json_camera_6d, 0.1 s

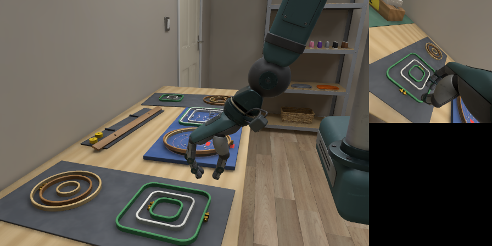R 50 107 601, 3 94 33, -95 -8 32, 21, tips 15 29 124, 21 65 126, 4 65 125. Base. Camera 400, 0 -94 -34
{"arm": {"position": [0.050, 0.107, 0.601], "rotation": [-0.324, 0.319, -0.890, -0.945, -0.078, 0.316], "gripper": 0.021, "thumb": [0.015, 0.029, 0.124], "index": [0.021, 0.065, 0.126], "middle": [0.004, 0.065, 0.125]}, "base": [0.000, 0.000, 0.000]}

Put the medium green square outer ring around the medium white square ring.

{"arm": {"position": [0.050, 0.107, 0.602], "rotation": [-0.323, 0.316, -0.892, -0.946, -0.078, 0.315], "gripper": 0.021, "thumb": [0.015, 0.029, 0.124], "index": [0.021, 0.065, 0.126], "middle": [0.005, 0.065, 0.125]}, "base": [-0.023, 0.000, 0.000]}
